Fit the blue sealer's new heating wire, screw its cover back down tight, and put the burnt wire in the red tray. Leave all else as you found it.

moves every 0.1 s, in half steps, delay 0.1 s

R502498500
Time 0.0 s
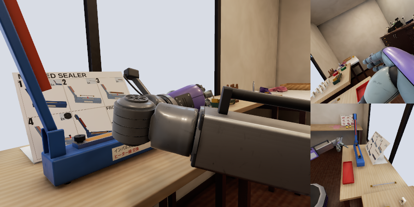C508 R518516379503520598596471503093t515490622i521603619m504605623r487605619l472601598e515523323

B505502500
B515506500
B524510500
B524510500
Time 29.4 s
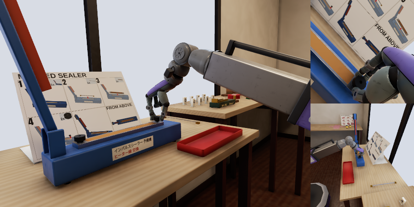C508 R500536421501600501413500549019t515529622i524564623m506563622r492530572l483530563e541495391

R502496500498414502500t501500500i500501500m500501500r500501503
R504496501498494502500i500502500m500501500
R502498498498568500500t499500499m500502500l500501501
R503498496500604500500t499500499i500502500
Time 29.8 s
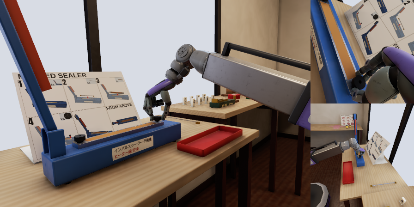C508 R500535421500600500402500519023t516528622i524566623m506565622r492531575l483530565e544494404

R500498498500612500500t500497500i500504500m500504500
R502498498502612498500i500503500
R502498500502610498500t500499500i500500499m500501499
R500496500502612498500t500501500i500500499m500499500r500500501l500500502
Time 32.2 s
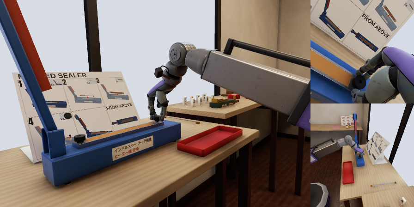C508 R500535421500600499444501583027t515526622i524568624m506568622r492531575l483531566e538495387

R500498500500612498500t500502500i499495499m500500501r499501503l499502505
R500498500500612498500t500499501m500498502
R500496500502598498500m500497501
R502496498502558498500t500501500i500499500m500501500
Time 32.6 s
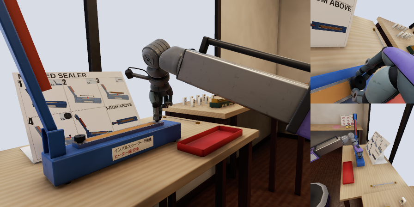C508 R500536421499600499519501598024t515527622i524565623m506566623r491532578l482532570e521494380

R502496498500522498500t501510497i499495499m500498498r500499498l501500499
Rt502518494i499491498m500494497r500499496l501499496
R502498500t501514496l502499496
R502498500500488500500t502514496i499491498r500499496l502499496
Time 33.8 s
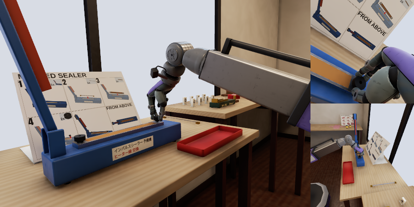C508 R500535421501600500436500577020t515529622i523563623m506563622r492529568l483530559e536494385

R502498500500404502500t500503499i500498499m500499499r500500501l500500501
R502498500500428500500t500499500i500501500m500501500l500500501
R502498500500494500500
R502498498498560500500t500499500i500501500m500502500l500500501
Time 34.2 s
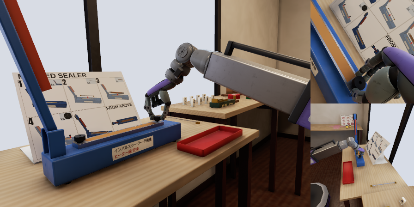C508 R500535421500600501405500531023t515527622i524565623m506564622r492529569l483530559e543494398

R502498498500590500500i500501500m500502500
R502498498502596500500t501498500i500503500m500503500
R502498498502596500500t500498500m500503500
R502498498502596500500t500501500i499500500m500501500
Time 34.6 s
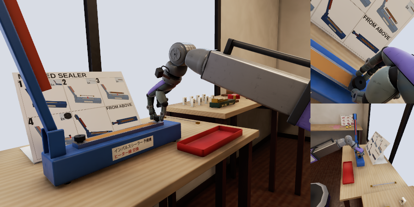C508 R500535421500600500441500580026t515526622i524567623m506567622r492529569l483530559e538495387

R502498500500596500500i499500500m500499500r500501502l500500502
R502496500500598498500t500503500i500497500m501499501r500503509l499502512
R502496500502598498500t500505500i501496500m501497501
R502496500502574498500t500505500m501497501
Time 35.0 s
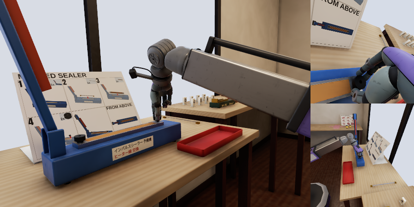C508 R500535421500600499505501600025t515527622i523567623m506567623r492530574l483531565e524494380

R502496500502506498500t500502500i500498500m500500499l500501503
R502498500500442498500t502510497i499494499m500496498r500499497l501500499
R504498499500412500500t503518493i498491497m499493496r500499496l501499496
R504496501500404500500t502520492i498489497m499491497l502499496
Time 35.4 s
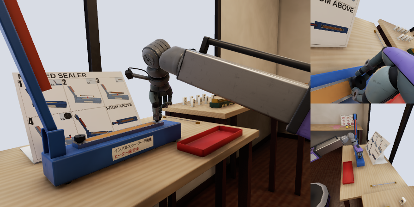C508 R500535421501600500499500600021t516529622i524565623m506566622r492531577l482532570e521494379

R502496500500404502500t501521492i498488497m499490497r500499496l502499496
R502496500500404502500t501520493i498487497r500499496l502500496
R502496500500406502500r500499496l501499496
R502496500500406502500t500513496i499492498m501494498r500500498l501500498
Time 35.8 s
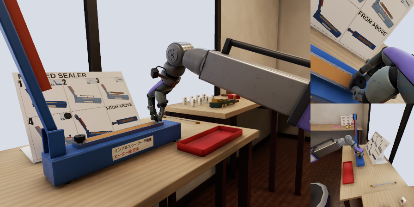C508 R500535421501600500435501576019t516531622i524564623m505564622r492530573l484531564e536495385

R502496500500406502500t500503499i500498500m500499500r500500501l500500502
R502496500500428502500t500500499i500501500m500501500r500501502
R502498500500494502500t500500499i500501500
R502498500498558502500t500500499i500501500m500501500r500500501
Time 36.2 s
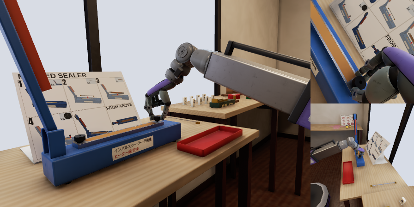C508 R500535421500600501405500531022t517528622i524565623m505565623r492530574l484530565e543494398

R502498498500590500500i500502500m500502500l500500501
R502498500500596500500t500499500i499503499m500503500
R500496500502596500500t501499500m500502499
R500496500502596498500t501501500i500500499m500499499
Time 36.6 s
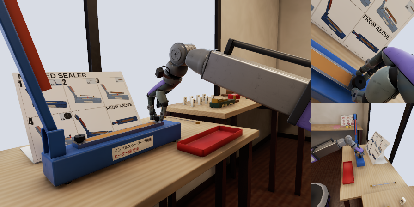C508 R500535421500600499441500581026t516527621i524567623m505568623r492530575l483530565e539495387

R500498498500596498500m500498500
R502498498500598500500t499501501i500500501m501500501r499501503l499502505
R502498500502596498500i500498501m501498501
R502498502502574498500t499499500i500497500m501497500
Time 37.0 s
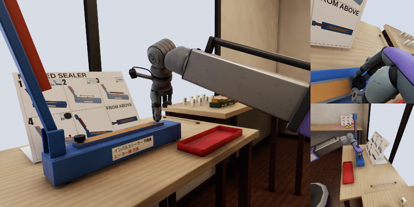C508 R500535421499600500505501600025t516527622i524568623m506567623r492531576l483531567e524494380

R500496500500506498500t500503499i500498499m500499500
R502496500500442500500t500512497i499494499m500495499r500499497l500500499
R504496499500410500500t501519494i499492498m500492497r500499496l501499496
R504498501500404500500t501521493i499490498m500490496
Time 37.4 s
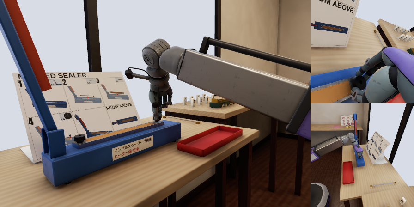C508 R500535421500600500499500600021t516529622i524564623m506565623r491531577l482532569e521494379

R504498501500404500500i499490497r500499496l502500496
R504496501500404502500t501520493m499489496r500499496l502500496
R502496500500404502500r500499496
R502498500500406502500t500513496i499494499m500493498r500500498
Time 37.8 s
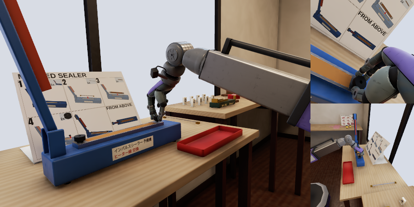C508 R500535421501600500436501577019t517530622i524564622m506565623r491530573l484531563e536494385

R502498502500404502500t500503499i500499500m501499499r500500501l500500502
R502496502500426502500t500499500i500501500m501501500r500501502l499500502
R502498500500494502500m500501500l499500502
R502498500498560502500t499500500i500501500m500501500
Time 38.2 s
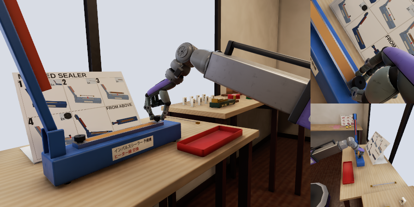C508 R500535421500600501405500532022t518528622i524565623m507565623r492530574l483531564e543494398

R502498498500590500500t499500499i500501500m500502500l500500501
R502498500500594500500t500498499i500503500m500503499
R502498500500596500500i500503500
R502498500500594500500t500501500i500501500m499500500
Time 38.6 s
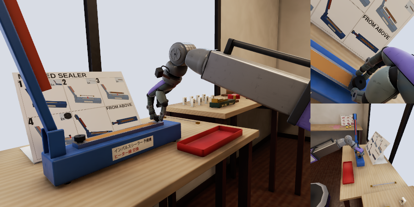C508 R500535421500600499441500581026t516527621i524567623m507568622r492531574l483531565e538495387

R500498500502596498500t500501500i500499500m500499500
R500498500502596498500t499501501i499499501m500499501r500501504l499501506
R500496500500596498500t499504500i499497500m500497500
R502496500500584498500i500496500m500496500
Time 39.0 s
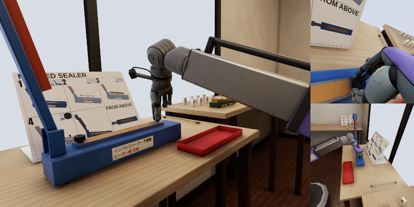C508 R500535421499600500506500600026t516527622i524567623m507568623r492531576l482531567e524494379

R500496500500550498500t500501500i500497500m499500500l500501502
Rt501507498i500495499m500498499r500499498l501500500
Rt503516495i499492498m500495498r500499496l501500497
Rt503518494i498491498m500493497l502499496
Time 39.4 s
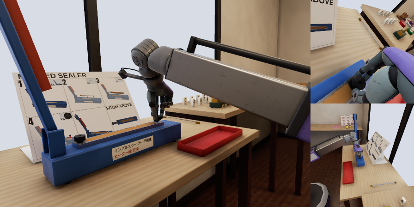C508 R500535421500600500535500594022t514528622i524564623m506566622r492531578l482532570e513494380

R502498500500490500500t503513496i499494499m500496499r500499496l502499496
R502498500500460500500t503514495i499493498m500496498r500499496l502500496
R502498500500432500500r500499496l501499496
R504498501500418500500r500499496l501499496
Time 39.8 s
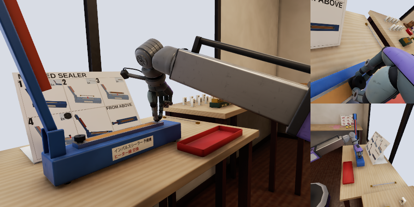C508 R500535421501600500517500598020t514529622i524564623m506565622r492530574l483531564e516494380

R504498501500416502500t502515495i498491498m500495498r500499496l501499496
R502498500500416502500t502518494i498490498m500494498r500499496
R502498500500416502500t502519493i498489497m499493498r500499496l500500498
R502498500500416502500t502520493r500499496l500500498
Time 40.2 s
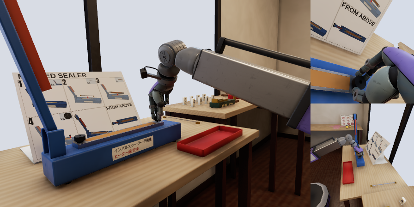C508 R500535421501600500458500591020t515529621i524564623m506564621r492529569l484530560e531494381

R502498500500416502500t501513496i499493499m500496499r500500498l500500499
R502498500500416502500t500503500i500498500m501499500r500500501l500500501
R502498500500436500500t500499500i500501500m501501500
R502498500500496500500m500501500
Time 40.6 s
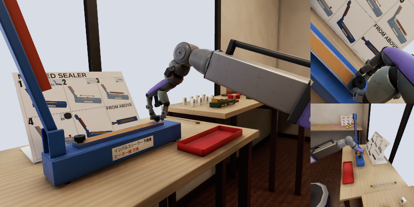C508 R500535421500600501415500552022t515528622i524565623m506564622r492529568l483530559e542494391

R502500500500552500500t500500499i500501500m500502500
R502498498500580500500t500500499i500502500
R502498498500584500500t501499500i500502500m500502500
R502498498500586500500
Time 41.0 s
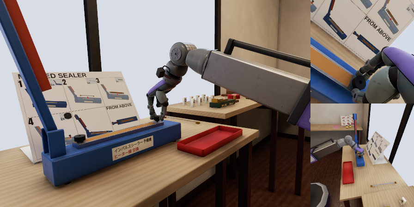C508 R500535421500600500437500578025t515527621i524566623m506567622r492528569l483530560e539494387

R502498500500588500500t500499500
R502496500502586498500i500501500r500501502l500500502
R502498500502586498500i500502499r500501503l500501504
R500498500500586498500i500502499m500501500l500501504
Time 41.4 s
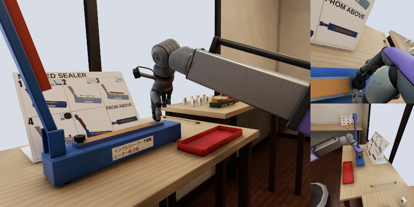C508 R500535421500600500493500600027t515526621i524568624m506568622r492529570l483530561e527494380

R502498500500576498500t500500501m500502501r499501503l499502508
R502496500502544498500r499501503
Ri500501500r499501503
R502496498500504500500r500501503
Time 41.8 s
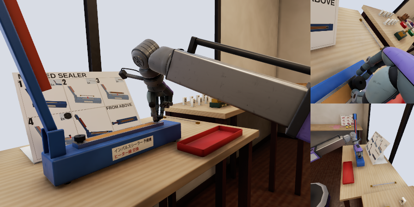C508 R500535421500600501535500594029t515526622i524569623m506569623r491530575l482531567e514494380

Rt500503500m500497500r500501502l500501503
Rt500506500i500496500m500495500
Ri500495500m500495500
Rt500501500i500495500m500496500
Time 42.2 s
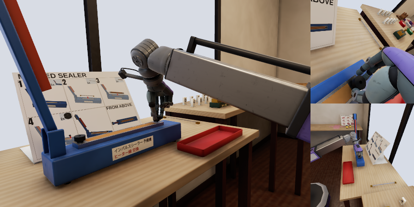C508 R500535421500600500536500593024t515528623i524568623m506566623r491532578l482532570e513494380

Rt501504499i500499500m500498500
Rt501512496i499496499m500495498r500499497l501500498
Rt502520493i499493498m499491496r500499496l502499496
Rt502523491i499491497m499489495
R502498500500490500500i499490498r500499496l502499496
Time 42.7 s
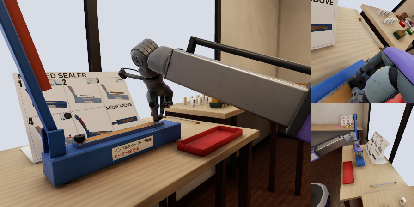C508 R500535421500600500536500593020t515530622i524565623m506565623r491531576l482532568e513494380

R504498501500460500500t503522492r500499496l502499496
R504498501500432500500t503521492r500499496
R504498501500420500500t502516495i499493499m500493498r500499496l501499496
R502498502500418502500t501518494i498492498m500492497r500499496l500500496
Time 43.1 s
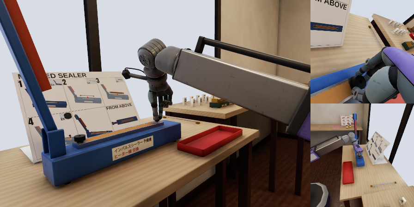C508 R500535421501600500510500599019t515531622i524565623m505564622r492530573l484530563e520494379

R502498500500418502500t501520492i498491497m500491496r500499496
R502498500500418502500t502522491i498490497m500490496r500499496l500500498
R504498501500416502500r500499496l500500498
R502498500500416502500t502521492r500500496l500501498
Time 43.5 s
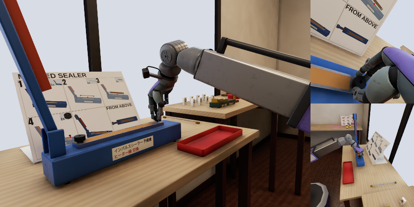C508 R500535421501600500454500589019t515531622i523565623m505564623r492529569l483530559e534494383

R502498500500418502500r500500496
R502498502500416502500
R502498502498416502500
R502498500498416500500
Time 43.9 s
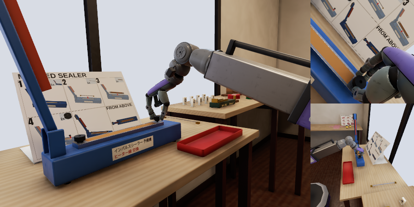C508 R500535421500600501412500547019t515531622i523565623m506564623r492528565l483531557e543494394

R502498500498416500500
R502496500498426502500
R502494500498456502500
R502492500
